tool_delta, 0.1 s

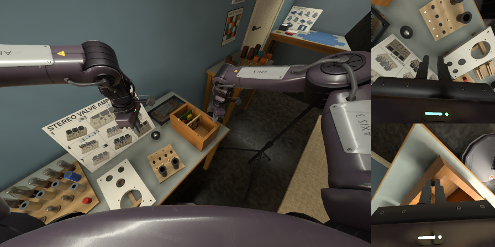R 166 543 452, 0 100 0, 0 0 -100, 7. L -198 416 297, 0 100 -1, 0 -1 -100, 18. Base. Head 0 52. Camera 1509, 0 79 61, 100 0 0

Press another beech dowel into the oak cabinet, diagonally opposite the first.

R500500501500500500511 L500500500500500500500 B500500500 E499500
